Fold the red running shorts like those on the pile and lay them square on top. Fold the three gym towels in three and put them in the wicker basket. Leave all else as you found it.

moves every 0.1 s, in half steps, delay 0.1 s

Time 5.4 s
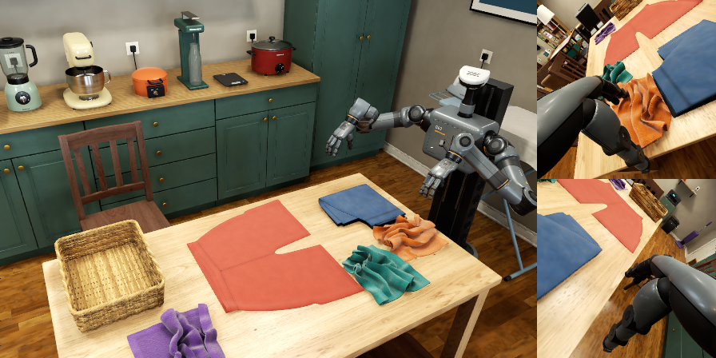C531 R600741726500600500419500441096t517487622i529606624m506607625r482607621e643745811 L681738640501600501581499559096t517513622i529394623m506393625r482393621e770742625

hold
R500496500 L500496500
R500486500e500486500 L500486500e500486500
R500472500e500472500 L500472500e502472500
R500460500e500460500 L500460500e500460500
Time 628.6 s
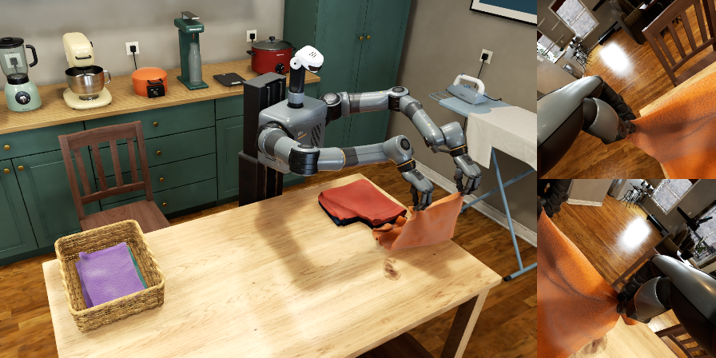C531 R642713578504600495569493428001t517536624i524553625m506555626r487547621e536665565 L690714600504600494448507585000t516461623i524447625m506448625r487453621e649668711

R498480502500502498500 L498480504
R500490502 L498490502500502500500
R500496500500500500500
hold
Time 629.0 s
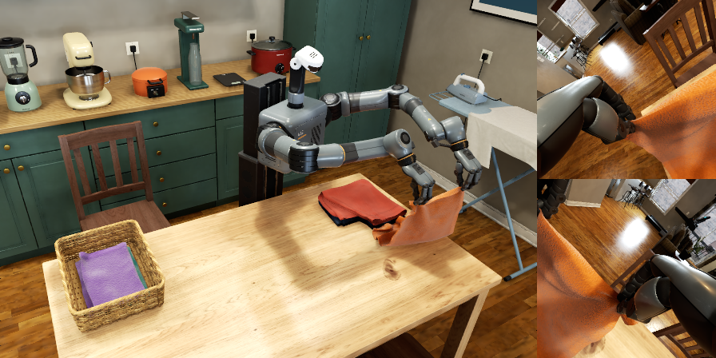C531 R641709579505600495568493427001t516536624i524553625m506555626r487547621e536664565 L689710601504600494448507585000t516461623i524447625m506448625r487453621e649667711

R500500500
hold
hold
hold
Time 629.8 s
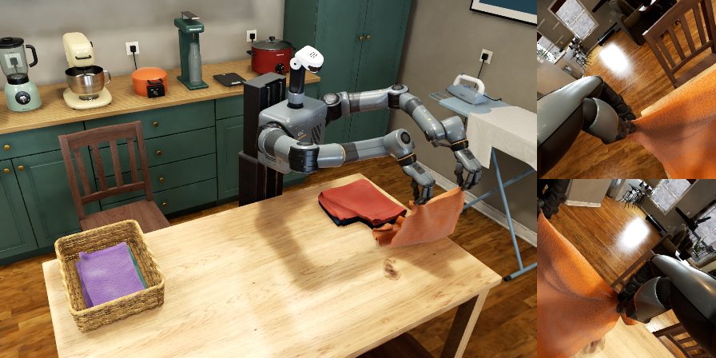C531 R641709578505600495568493427001t516536624i524553625m506555626r487547621e536664565 L690710601504600494448507585000t516461623i524447625m506448625r487453621e649667711

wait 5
R500490500 L500490502
R498480500e496486502 L500480502498498500500
R498468500498500498500e496480504 L502468502
R498460500 L500460502498500498500
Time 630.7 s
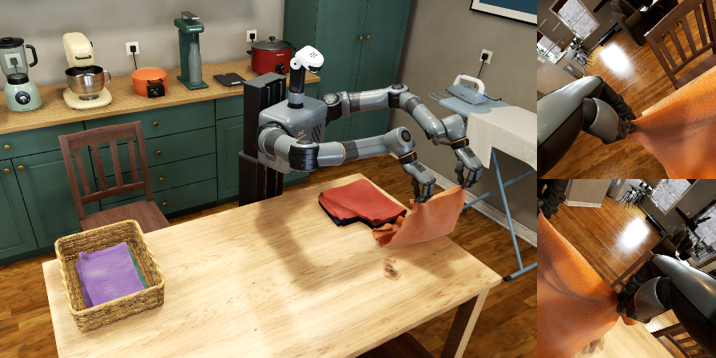C531 R641706578505600495568493427001t516536624i524553625m506555626r487547621e536662566 L690707601504600494448507585000t516461623i524447625m506448625r487453621e649666712

R498448498498500498500 L500448502498500498500
R498442496498500498500 L500442500
R500436496498500498500 L502438500498498498500
R500438496498500498500 L502438500496498498500
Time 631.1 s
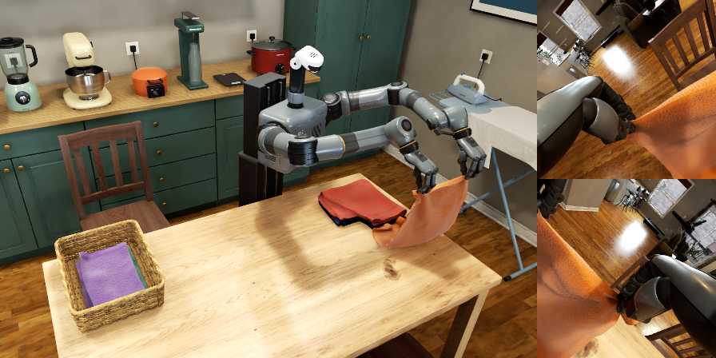C531 R641695578507600493568490428001t516536624i524553625m506555626r487547621e535659567 L690696601505600492448509585000t516461623i524447625m506448625r487453621e648663712

R500438496 L500438502
R500438496498500498500e499474510 L500438502498500498500e492474495
R501438494496500498500e499474510 L500440500498498498500e491474493
R499438492496498498500e499478510 L500438500498496498500e491476491
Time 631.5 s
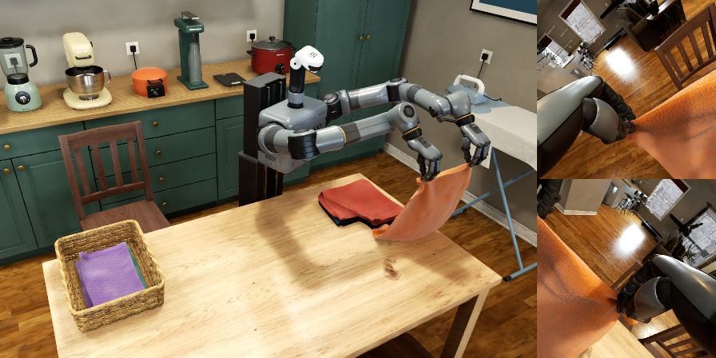C531 R642682577508599492568488428001t516536624i524553625m506555626r487547621e535654568 L690683601506599490447512584000t516461623i524447625m506448625r487453621e647658711

R501438490498496498500e499478510 L500438500498494498500
R501436486498494498500 L500436498496494498500
R501434484498494498500 L500436498496494498500
R502436482498494498500 L498434498498494498500
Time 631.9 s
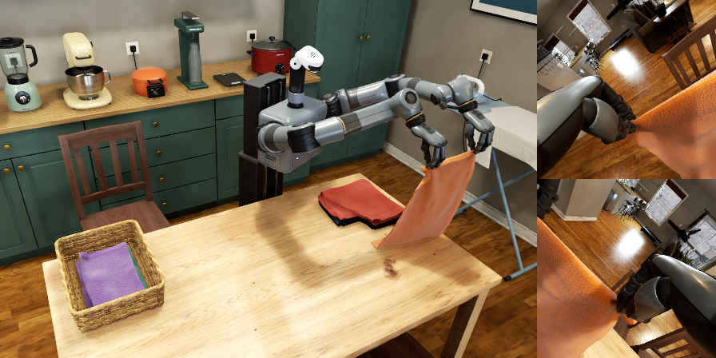C531 R642668574510599490570486430001t517536624i524553625m506555626r487547621e535649570 L690670601508599488444514582000t516461623i524447625m506448625r487453621e645654708

R504438480496494498500 L498438498498492498500
R506440476496496498500 L500440498498492498500
R506444476498496498500 L500444496498494498500
R508452475498494498500 L500450496498494498500
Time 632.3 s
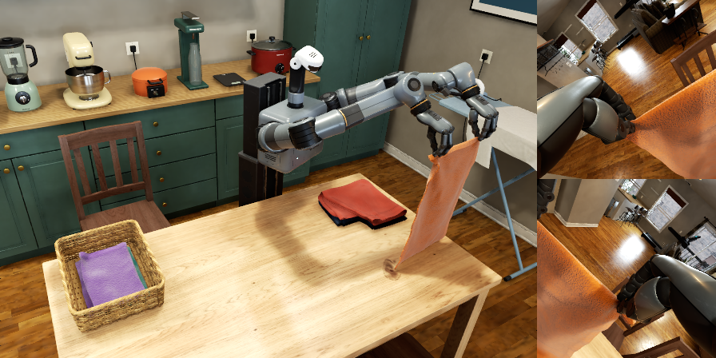C531 R644655570512599489573484433001t517536624i524553625m506556626r487547621e536646573 L690656600510599488440516578000t516461623i524447625m506448625r487453621e642649704

R511458471496492498500 L501458494498490498500
R511462467496490498500 L501462492496488498500e486478481
R516466461496488498500 L499466488496486498500
R518470454498486496500 L499468484498486498500
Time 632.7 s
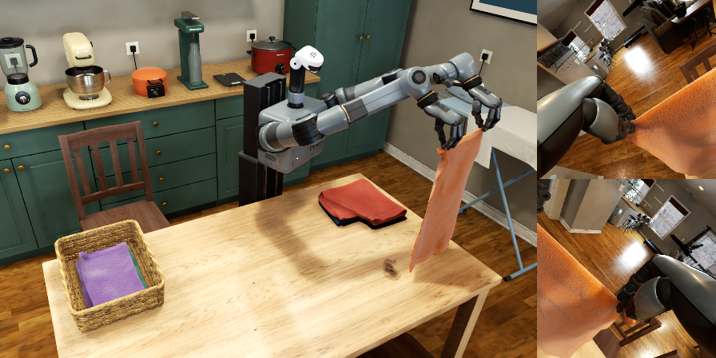C531 R646646564514598489577482439001t517536624i524553625m506556626r487547621e539644575 L690647598512598486435519574000t516461623i524447625m506448625r487453621e639645699

R521474448498486496500 L502474480498484496500
R523478444496486496500 L500476474496484496500
R523482448496488498500 L502482476498486496500
R520486454496490498500 L502486482498490498500
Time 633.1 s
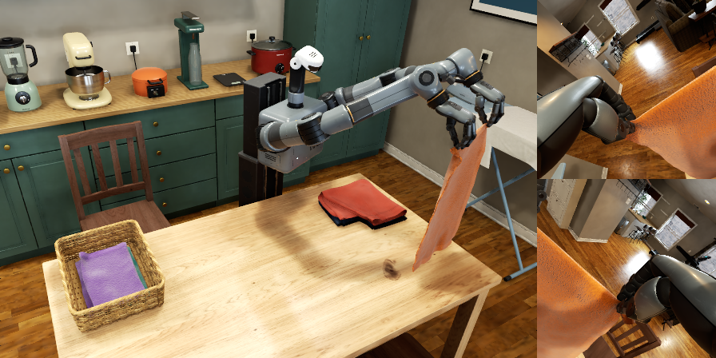C531 R652640554518598489583479448001t517536624i524553625m506556626r487547621e543644578 L690641593516598486428521566000t516461623i524447625m506448625r487453621e635642692

R515490465496492498500 L503492486498492498500
R508494475498494498500 L503494492498494498500
R503496484 L500498496
hold
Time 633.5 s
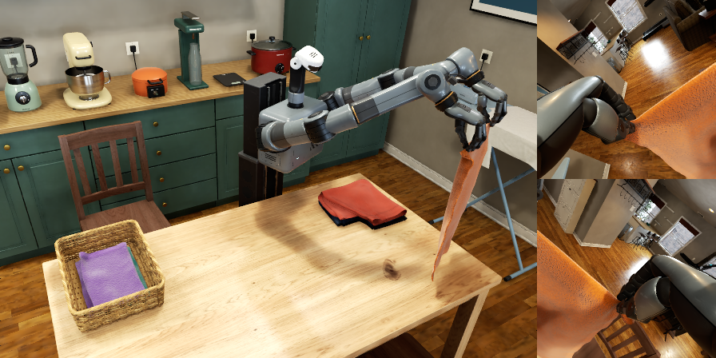C531 R655638547520597490585478453001t517536624i524553625m506556626r487547621e549644582 L690640590517597486425523562000t516461623i524447625m506448625r487453621e632641687

R498500496
L504500504
hold
hold
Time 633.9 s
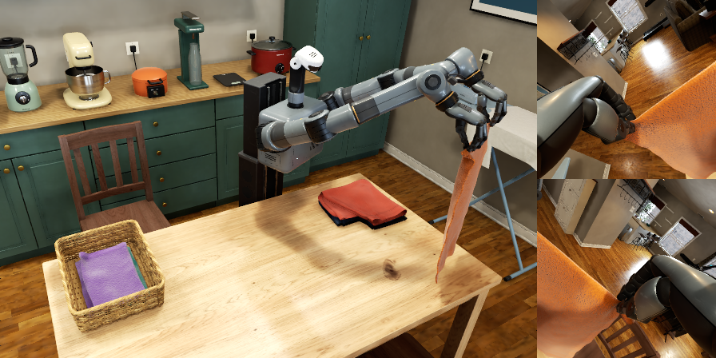C531 R655638547520597490585477453001t517536624i524553625m506556626r487547621e550644582 L690640590518597486425523562000t516461623i524447625m506448625r487453621e632641686

hold
hold
hold
hold
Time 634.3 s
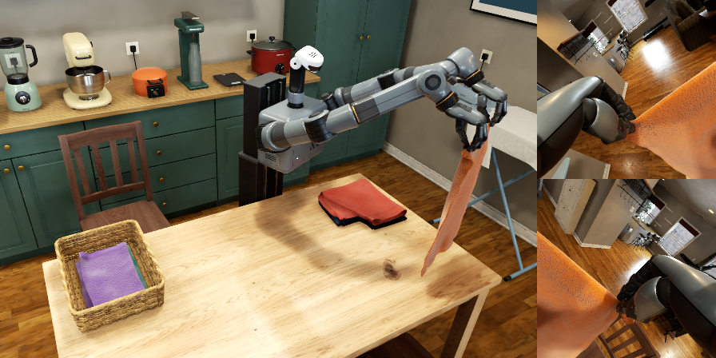C531 R655638547520597489585477453001t517536624i524553625m506556626r487547621e550644582 L690640590518597485425523562000t516461623i524447625m506448625r487453621e632641686

hold
hold
hold
hold
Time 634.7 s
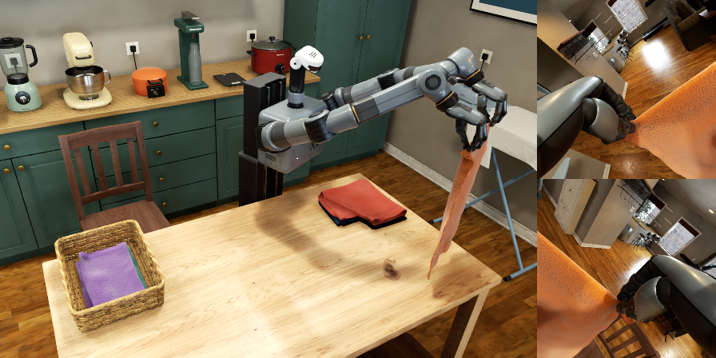C531 R655638547520597489585477453001t517536624i524553625m506556626r487547621e550644582 L690640590518597485425523562000t516461623i524447625m506448625r487453621e632641686

hold
hold
hold
hold
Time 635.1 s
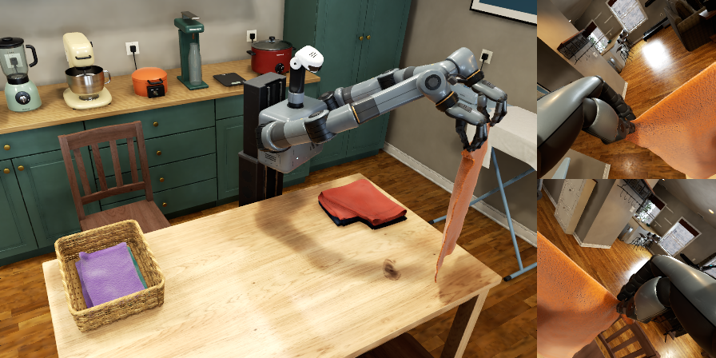C531 R655638547520597489585477453001t517536624i524553625m506556626r487547621e550644582 L690640590518597485425523562000t516461623i524447625m506448625r487453621e632641686

hold
hold
hold
hold
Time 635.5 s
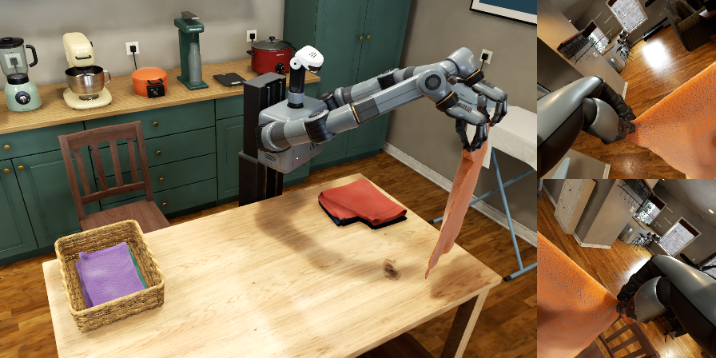C531 R655638547520597489585477453001t517536624i524553625m506556626r487547621e550644582 L690640590518597485425523562000t516461623i524447625m506448625r487453621e632641686

hold
hold
hold
hold
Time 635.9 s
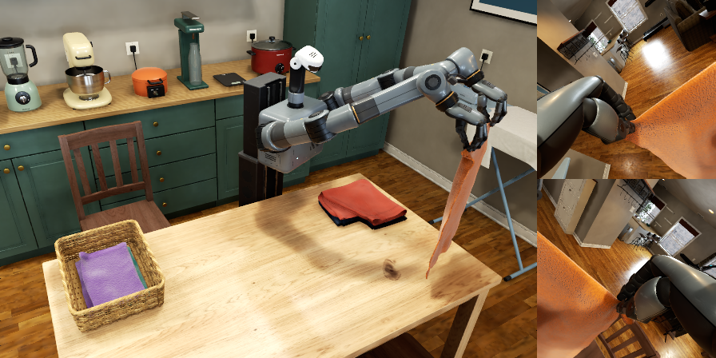C531 R655638547520597489585477453001t517536624i524553625m506556626r487547621e550644582 L690640590518597485425523562000t516461623i524447625m506448625r487453621e632641686

hold
hold
hold
hold
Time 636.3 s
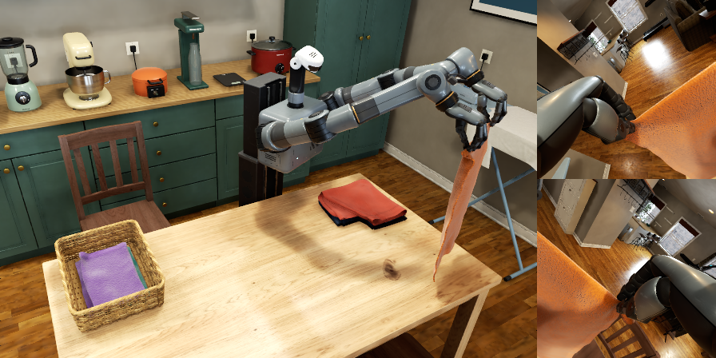C531 R655638547520597489585477453001t517536624i524553625m506556626r487547621e550644582 L690640590518597485425523562000t516461623i524447625m506448625r487453621e632641686

hold
hold
hold
hold
